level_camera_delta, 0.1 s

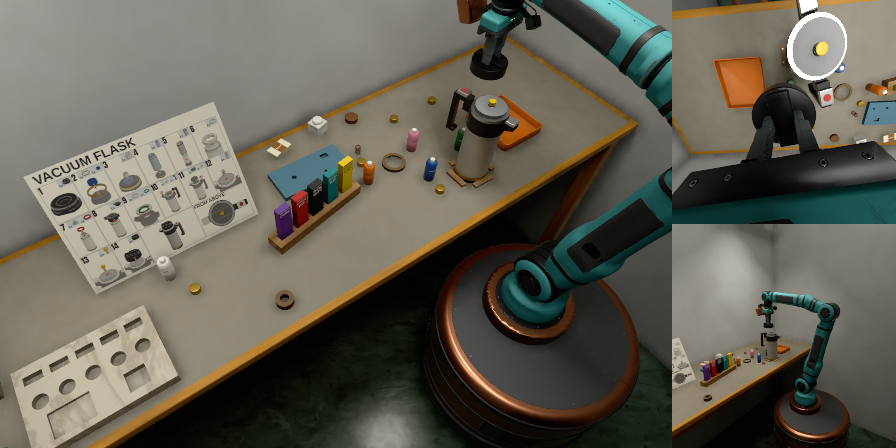R 378 717 1037, 0 100 1, -73 1 -68, 28. Camera 1017, 0 80 60, 100 -1 0

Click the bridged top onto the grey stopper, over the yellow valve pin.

R500493437499495500473
